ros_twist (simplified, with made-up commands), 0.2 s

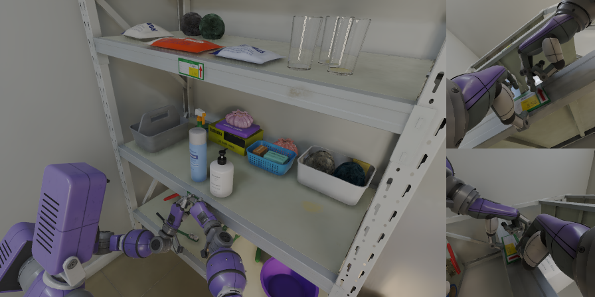R 632 -42 932, 70 59 -41, -23 73 64, 0, tips 21 44 80, 17 48 124, 6 44 75, -10 40 66. L 642 0 929, 99 -3 14, 14 1 -99, 37, tips 15 -11 113, 15 -83 113, 6 -44 74, -10 -40 66. Camera 105 -577 1661, 67 54 -51, 64 -77 3

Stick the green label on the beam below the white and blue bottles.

right_twist: {linear: {x: 0.000, y: 0.000, z: 0.000}, angular: {x: 0.00, y: 0.00, z: 0.00}}
right_gripper: {position: 0.000}
right_thumb: {thumb_x: 0.000, thumb_y: 0.000, thumb_z: 0.000}
right_index: {index_x: 0.000, index_y: 0.000, index_z: 0.000}
right_middle: {middle_x: 0.000, middle_y: 0.000, middle_z: 0.000}
right_ring: {ring_x: 0.000, ring_y: 0.000, ring_z: 0.000}
left_twist: {linear: {x: 0.000, y: 0.000, z: -0.003}, angular: {x: 0.00, y: 0.00, z: 0.00}}
left_gripper: {position: 0.037}
left_thumb: {thumb_x: 0.002, thumb_y: -0.005, thumb_z: -0.001}
left_index: {index_x: 0.000, index_y: 0.000, index_z: 0.000}
left_middle: {middle_x: 0.000, middle_y: 0.000, middle_z: 0.000}
left_ring: {ring_x: 0.000, ring_y: 0.000, ring_z: 0.000}
